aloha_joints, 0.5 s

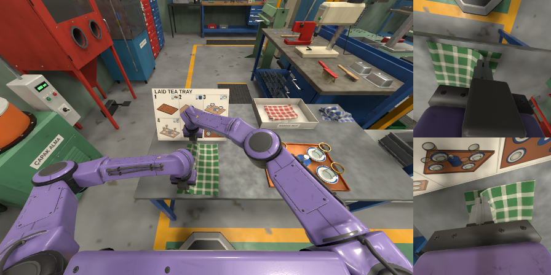R joints 90 -13 60 39 85 79 32, 610 68 860, 14 0 -99, -6 -100 0, 2. L joints 68 42 93 126 -76 -109 -65, 355 89 859, 0 0 -100, 6 100 0, 3. Torso joints 754. Base. Head 0 50. Camera 127 1 1466, 64 0 -77, 0 -100 0
[1.179, 0.734, 1.616, 2.194, -1.330, -1.894, -1.139, 0.03, 1.579, -0.233, 1.053, 0.681, 1.482, 1.382, 0.555, 0.02, 0.754, 0.000, 0.000, 0.000, 0.002, 0.872]

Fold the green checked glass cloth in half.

[1.147, 0.767, 1.604, 2.193, -1.389, -1.856, -1.184, 0.04, 1.522, -0.293, 1.045, 0.580, 1.477, 1.370, 0.536, 0.04, 0.754, 0.000, 0.000, 0.000, 0.003, 0.872]
